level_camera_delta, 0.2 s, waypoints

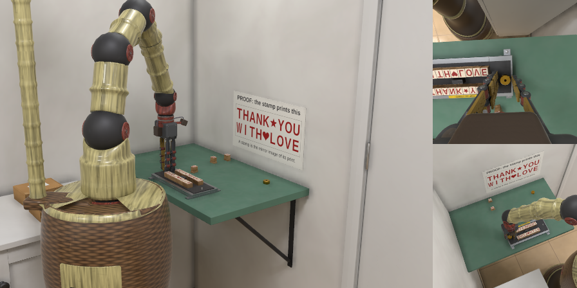R -191 679 2046, 0 100 -1, -60 0 80, 34. Camera 723, 0 28 96, 100 -1 0

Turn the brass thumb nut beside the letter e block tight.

R500500500500460500484
